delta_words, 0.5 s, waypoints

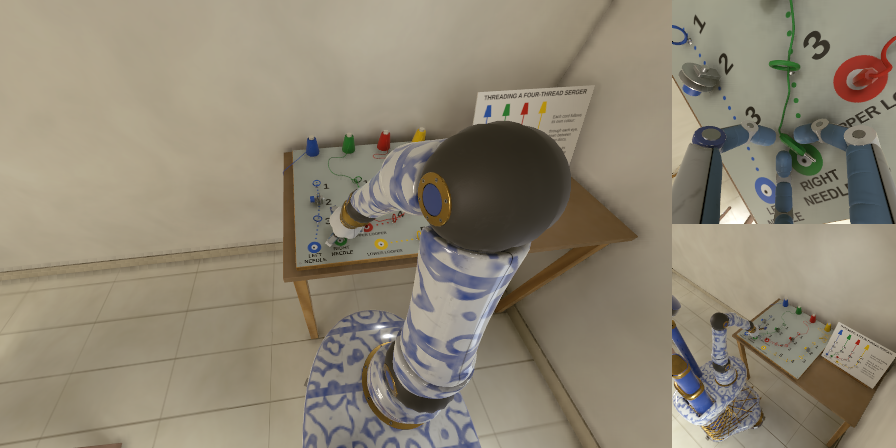R 7 595 451, -20 89 42, 39 46 -80, 24, tips 0 -19 132, 18 10 134, -18 10 134. Base. Head -6 51. Camera 1385, 0 78 62, 100 0 0

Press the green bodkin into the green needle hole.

R left 1 up 7 ccw 1 tipright 1 close 3i498499499m502499499 B500500500 E501500
